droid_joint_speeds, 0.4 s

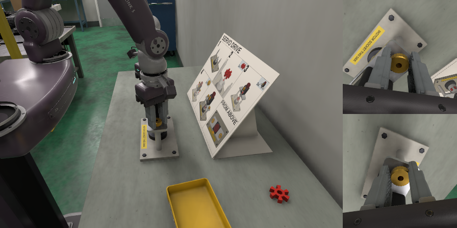R joints -22 20 33 100 0 27 -99, 390 -59 124, -1 -1 -100, -86 -52 1, 29. L joints -16 20 32 105 0 24 -43, 387 97 123, -1 0 -100, 85 52 0, 29. Torso joints 784. Base. Camera 379 -579 489, 8 83 -55, 99 -12 -4

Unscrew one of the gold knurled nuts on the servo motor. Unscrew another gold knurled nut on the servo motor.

[-0.01, 0.01, 0.00, 0.00, -0.01, -0.01, -0.57, 1.00, -0.01, 0.00, 0.00, 0.00, 0.00, 0.00, 0.58, 1.00, 0.000, 0.000, 0.000, 0.000]
